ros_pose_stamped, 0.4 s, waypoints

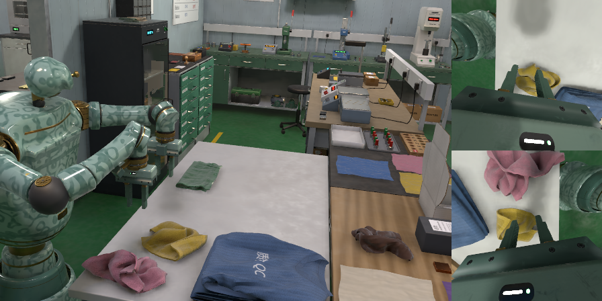R 491 -125 993, 0 1 -100, -100 -2 0, 36. L 486 130 991, -1 -1 -100, 100 1 -1, 36. Base. Camera 974 -1239 1599, -18 92 -34, 98 21 5
right_pose: {position: {x: 0.4910, y: -0.1252, z: 0.9926}, orientation: {x: -0.713, y: 0.701, z: 0.001, w: 0.003}}
right_gripper: {position: 0.0357}
left_pose: {position: {x: 0.4859, y: 0.1304, z: 0.9906}, orientation: {x: 0.704, y: 0.711, z: -0.006, w: 0.001}}
left_gripper: {position: 0.0358}
base: {forward: 0.0000, left: 0.0000, turn_left: 0.000}

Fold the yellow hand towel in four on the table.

right_pose: {position: {x: 0.5001, y: -0.1641, z: 1.0011}, orientation: {x: -0.713, y: 0.701, z: 0.001, w: 0.003}}
right_gripper: {position: 0.0387}
left_pose: {position: {x: 0.4836, y: 0.0501, z: 0.9680}, orientation: {x: 0.594, y: 0.805, z: -0.006, w: -0.001}}
